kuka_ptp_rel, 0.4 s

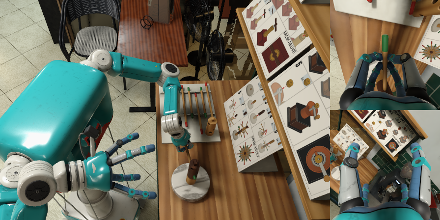R joints 80 74 -12 119 -94 72 -49, 422 -204 1489, 78 58 -24, 58 -81 -8, 126, tips 0 -73 123, 72 0 123, 0 72 123, -72 0 123. L joints 57 40 -59 110 49 -103 -34, 462 183 965, 30 18 -94, 23 94 25, 14, tips 0 14 122, 13 0 122, 0 -14 122, -14 0 122. Torso joints 527. Base. Camera 543 -461 2054, -17 59 -79, 95 31 2

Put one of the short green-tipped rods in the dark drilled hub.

R: PTP_REL {A1 -0.05, A2 0.01, A3 0.02, A4 -0.02, A5 0.01, A6 -0.02, A7 -0.04}
L: PTP_REL {A1 3.43, A2 -6.59, A3 -1.21, A4 -8.03, A5 -0.67, A6 0.43, A7 -0.57}
L: GRIP(0.0)
